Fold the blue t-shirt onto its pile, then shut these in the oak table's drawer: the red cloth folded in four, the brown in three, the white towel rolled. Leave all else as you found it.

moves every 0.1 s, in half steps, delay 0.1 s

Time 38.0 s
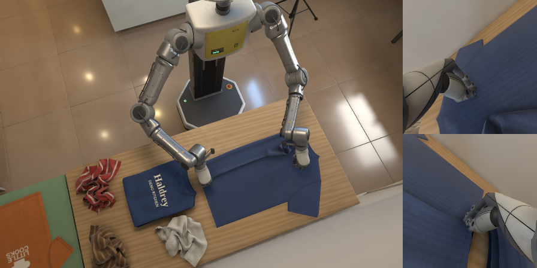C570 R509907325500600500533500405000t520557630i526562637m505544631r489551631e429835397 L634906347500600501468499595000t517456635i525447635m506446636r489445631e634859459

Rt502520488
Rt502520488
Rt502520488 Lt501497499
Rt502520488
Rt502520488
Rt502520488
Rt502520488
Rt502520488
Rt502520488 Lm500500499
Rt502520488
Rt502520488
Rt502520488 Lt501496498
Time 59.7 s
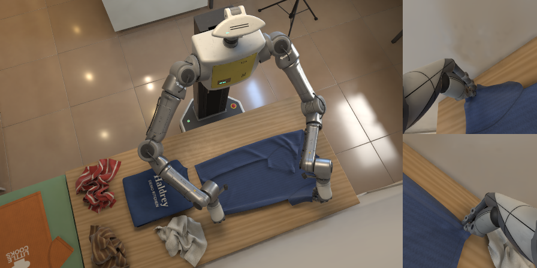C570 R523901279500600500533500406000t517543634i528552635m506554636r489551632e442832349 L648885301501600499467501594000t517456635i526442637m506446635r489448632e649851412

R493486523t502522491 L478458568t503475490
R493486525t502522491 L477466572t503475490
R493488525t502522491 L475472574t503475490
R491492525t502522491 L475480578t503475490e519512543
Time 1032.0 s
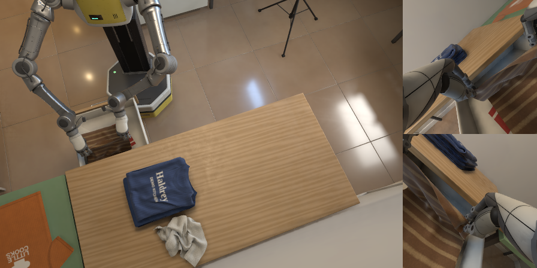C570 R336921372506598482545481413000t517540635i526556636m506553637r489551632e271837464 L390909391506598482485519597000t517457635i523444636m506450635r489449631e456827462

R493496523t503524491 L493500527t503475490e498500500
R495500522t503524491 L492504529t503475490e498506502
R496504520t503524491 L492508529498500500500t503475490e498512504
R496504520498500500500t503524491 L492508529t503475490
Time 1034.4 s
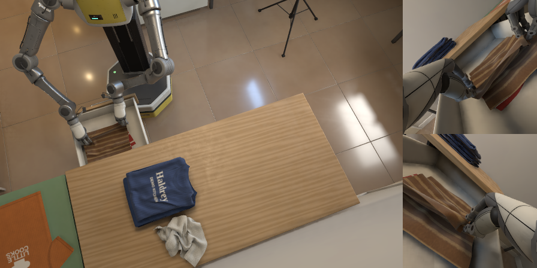C570 R328934392508597478545477413000t517540635i526556636m506553637r489551632e259853483 L380931420507597478485523596000t517457635i523444636m506450635r489449631e450846469

R499510510t503524491 L498520514498500500500t503475490e487510505
R497512510t503524491 L496520514t503475490
R499510508498500500500t503524491 L497518512t503475490
Rt503524491 L501508506t503475490
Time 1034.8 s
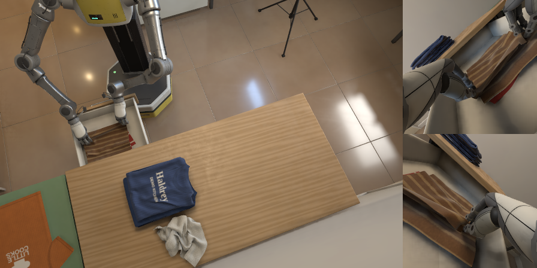C570 R328937394508597478545476414000t517540635i526556636m506553637r489551632e260856486 L379936423508597477485524596000t517457635i523444636m506450635r489449631e448849471

Rt503524491 L502500504t503475490
Rt503524491 L502498502t503475490
Rt503524491 Lt503475490
R500498502t503524491 Lt503475490
Rt503524491 Lt503475490
Rt503524491 L502498500t503475490
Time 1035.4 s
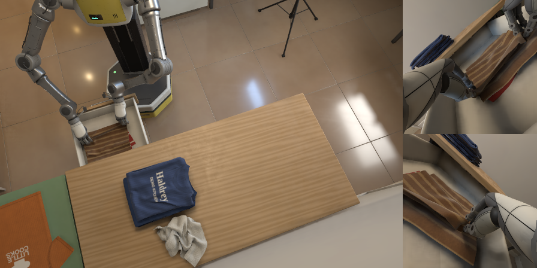C570 R328938394508597477545476414000t517540635i526556636m506553637r489551632e260858487 L379936423508597477485524596000t517457635i523444636m506450635r489449631e448850471

Rt503524491 Lt503475490
Rt503524491 L502498500t503475490
Rt503524491 Lt503475490
Rt503524491 Lt503475490
Rt503524491 Lt503475490
R502496502t503524491 L502496502t503475490
R504488498t503524491 L504482497t503475490
R509476493502500500500t503524491 L509466489t503475490
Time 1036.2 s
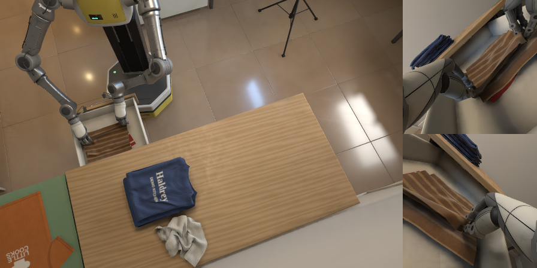C570 R328937394508597477545476414000t517540635i526556636m506553637r489551632e260857487 L379936423508597477485524596000t517457635i523444636m506450635r489449631e448850471

R509470491t503524491 L512456485t503475490e516466482
R509468491t503524491e497468471 L512456483502500500500t503475490
R509468493502500500500t503524491 L512454483t503475490
R509468491t503524491 L512454485502500500500t503475490
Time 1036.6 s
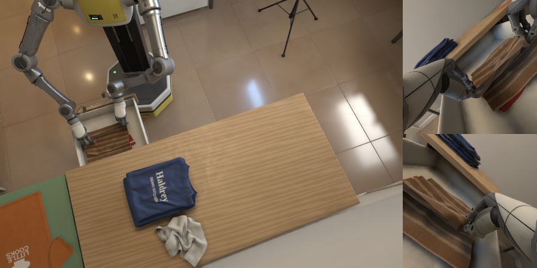C570 R330931392508597478544477414000t517540635i526556636m506553637r489551632e259852483 L381927419507597478485523596000t517457635i523444636m506450635r489449631e451844468

R507468489502500502500t503524491 L512454481t503475490
R507466489t503524491 L511454477502500500500t503475490
R510462485t503524491 L511452471t503475490e512462485
R508464485502500500500t503524491 L511454473t503475490e510460485
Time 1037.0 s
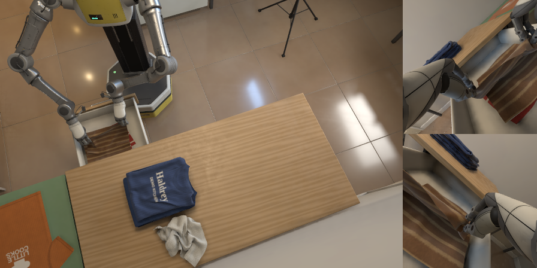C570 R331925389507598479545478413000t517540635i526556636m506553637r489551632e258846478 L383917414507598479485522596000t517457635i523444636m506450635r489449631e455837466

R506466487t503524491 L511452473502500500500t503475490
R506464487502500500500t503524491 L511452473t503475490
R505456491502500502500t503524491 L509448479t503475490
R504446498502500502500t503524491 L508442487502500500500t503475490e511460489
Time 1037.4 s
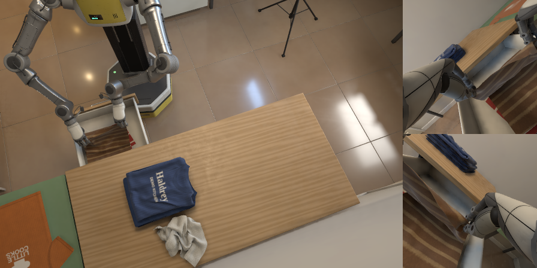C570 R332917385507598481544479413000t517540635i526556636m506553637r489551632e258839473 L386907408507598480485520597000t517457635i523444636m506450635r489449631e458829463

R502442502504500500500t503524491 L505438491t503475490e510452487
R502440502504500500500t503524491 L505438493504500500500t503475490
R500440500504500502500t503524491 L505438493t503475490
R502440502t503524491 L505436491502500502500t503475490
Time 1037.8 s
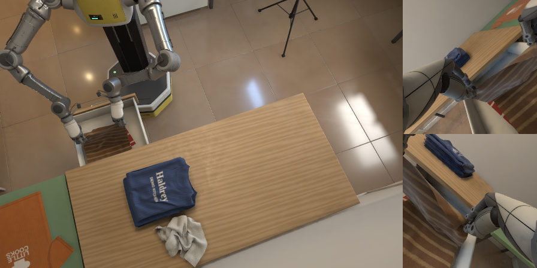C570 R332905385506598482545481412000t517539635i526556636m506553637r489551632e255828470 L386894405506598483485518597000t517457635i523444636m506450635r489449631e461820461

R499444508t503524491 L502442500t503475490e511462495
R496448516t503524491e486454496 L498448514502500500500t503475490
R493450521t503524491 L493450521t503475490
R493450521t503524491 L493450521t503475490
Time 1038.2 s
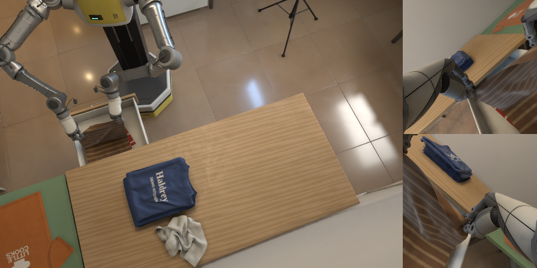C570 R331892388506598483545482412000t517539635i526556636m506553637r489551632e251815469 L386880407505599484485517597000t517457635i523444636m506450635r489449631e463810460

R495452522t503524491 L495452522t503475490
R497452522t503524491 L496450520t503475490
R496450520t503524491 L495452522t503475490e498470496
R494450519t503524491 L495452522t503475490e498468496
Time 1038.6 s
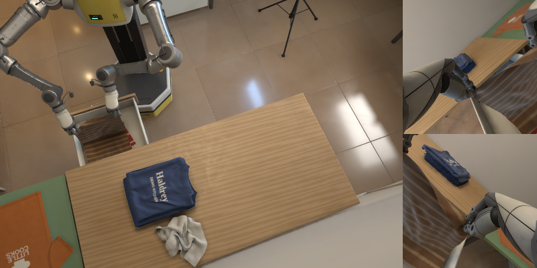C570 R330883392506598483545482412000t517539635i526556636m506553637r489551632e248810471 L385871411505599484485517597000t517457635i523444636m506450635r489449631e464806460

R495450522t503524491 L493450521t503475490e497468496
R495450522t503524491 L495450522t503475490
R496452520t503524491 L496452520t503475490
R498452518t503524491e493460505 L496450516498500500500t503475490
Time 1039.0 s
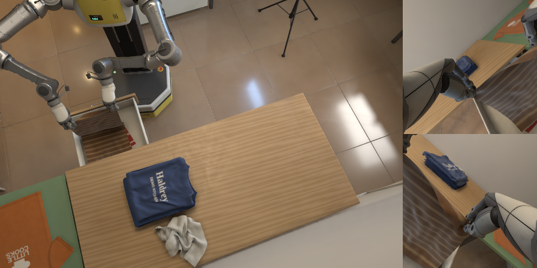C570 R329872396506598483545482412000t517539635i526556636m506553637r489551632e244802474 L383860415505598484485517597000t517457635i523444636m506450635r489449631e464799459

R498450516498500500500t503524491 L498452516498500498500t503475490
R496450516t503524491 L498452516498500498500t503475490
R498452516t503524491 L496452516498500500500t503475490
R498450516498500500500t503524491 L496450516498500500500t503475490
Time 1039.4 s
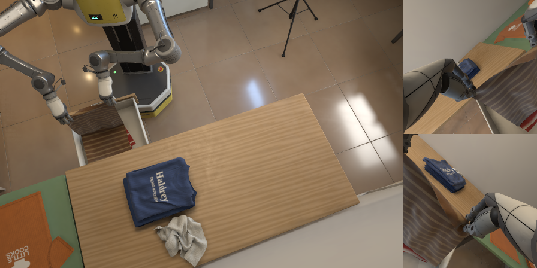C570 R327862399506598482545481413000t517540635i526556636m506553637r489551632e241794476 L382850418506598482485519597000t517457635i523444636m506450635r489449631e464793459

R498450516t503524491 L496450516498500498500t503475490
R496450516498500500500t503524491 L498450516498500498500t503475490e496468500
R498456514t503524491 L498456514498500500500t503475490e498468502
R499464512498500500500t503524491 L499466510498500500500t503475490
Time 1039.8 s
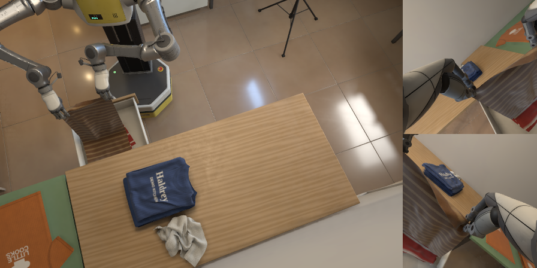C570 R326851402506598480544480413000t517540635i526556636m506553637r489551632e238788480 L381839421507598480485520597000t517457635i523444636m506450635r489449631e463787459

R501470512498500498500t503524491 L499470506498500500500t503475490
R499468510498500498500t503524491e497478508 L499468506498500500500t503475490
R499470510498498500500t503524491 L501470508498500498500t503475490
R499470510t503524491 L501470510498500498500t503475490
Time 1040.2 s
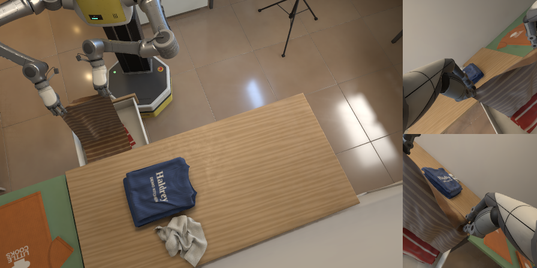C570 R326845404508597479544478413000t517540635i526556636m506553637r489551632e237783482 L381833422507597479485522596000t517457635i523444636m506450635r489449631e463782459

R499478508498500500500t503524491 L501480508498500500500t503475490
Rt503524491 Lt503475490
Rt503524491 L502498502t503475490
Rt503524491 Lt503475490
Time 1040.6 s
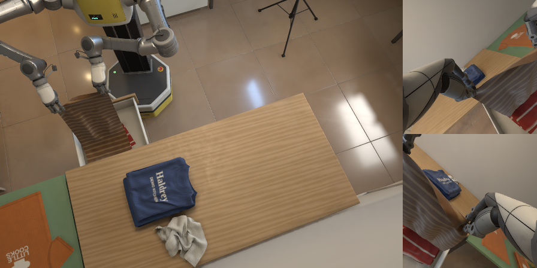C570 R325841404508597478545477414000t517540635i526556636m506553637r489551632e236781484 L381830423508597478485523596000t517457635i523444636m506450635r489449631e462780459

Rt503524491 Lt503475490
Rt503524491 Lt503475490
Rt503524491 Lt503475490
R502494504t503524491 L502494502t503475490
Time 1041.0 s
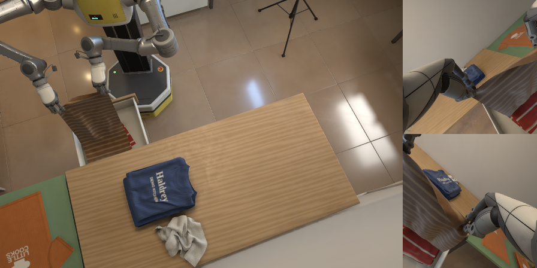C570 R325842404508597478545477414000t517540635i526556636m506553637r489551632e236781484 L380830423508597478485523596000t517457635i523444636m506450635r489449631e462780459

R501484508t503524491 L502484504498500500500t503475490
R501476512498500500500t503524491 L501478510t503475490
R496482518t503524491 L498484516t503475490
R495494522t503524491 L496492520t503475490e492492499
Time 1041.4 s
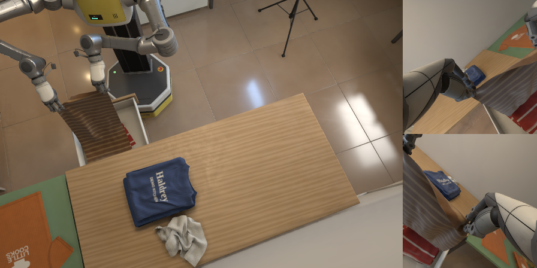C570 R325838406508597477545476414000t517540635i526556636m506553637r489551632e235780485 L380827423508597477485524596000t517457635i523444636m506450635r489449631e462778459

R495498524t503524491 L493498521t503475490e492486499
R493498523t503524491 L496500520t503475490e492480501
R495498524t503524491 L498498520t503475490e494480501
R495502522t503524491 L498500520t503475490e492482501
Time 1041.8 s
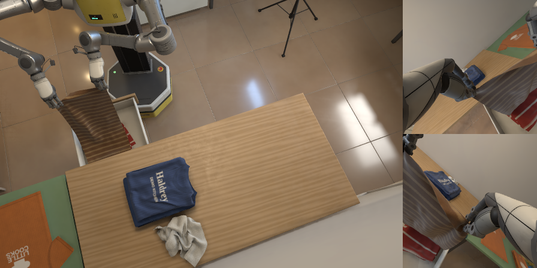C570 R323838410508597477544476414000t517540635i526556636m506553637r489551632e233779489 L379827427508597477485524596000t517457635i523444636m506450635r489449631e460775459

R498510518t503524491 L496510518t503475490
R498518514502500500500t503524491 L496518516t503475490
R499522510t503524491 L499522512502500500500t503475490
R499522510502500500500t503524491 L499522512t503475490
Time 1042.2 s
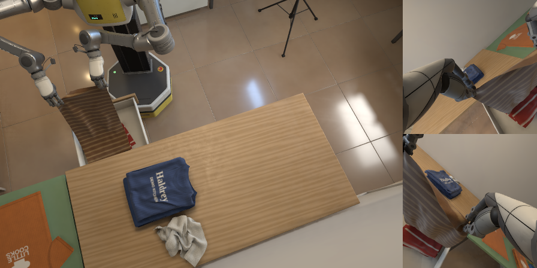C570 R322841414508597478545476414000t517540635i526556636m506553637r489551632e232780491 L378830431508597477485524596000t517457635i523444636m506450635r489449631e458774459

R499522510t503524491 L498520516t503475490e492502497
R499520512t503524491 L498520516t503475490e490490499
R499520512t503524491 L498520516502500500500t503475490e490492499
R501520508502500502500t503524491 L499520512t503475490e494500497
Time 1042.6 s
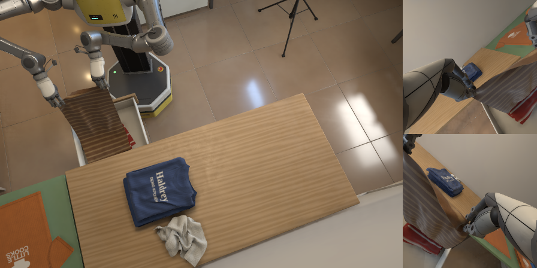C570 R322847416508597478545477413000t517540635i526556636m506553637r489551632e231784491 L377835434508597478485523596000t517457635i523444636m506450635r489449631e456774458

R504520498504500502500t503524491 L504520500504500502500t503475490e502506500
R508516487504500500500t503524491 L507518491504500502500t503475490
R511510479t503524491 L510512483t503475490
R511508475502500502500t503524491 L511510479502500500500t503475490
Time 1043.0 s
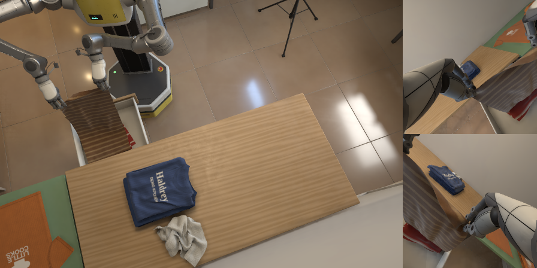C570 R322851414507598481545480413000t517540635i526556636m506553637r489551632e232785489 L377839432507598481485520597000t517457635i523444636m506450635r489449631e456775458

R511508475502500502500t503524491 L511508477t503475490
R511510477t503524491 L511510477502500502500t503475490
R511514479502500500500t503524491e519506474 L511514479t503475490
R511518479t503524491 L510518481t503475490
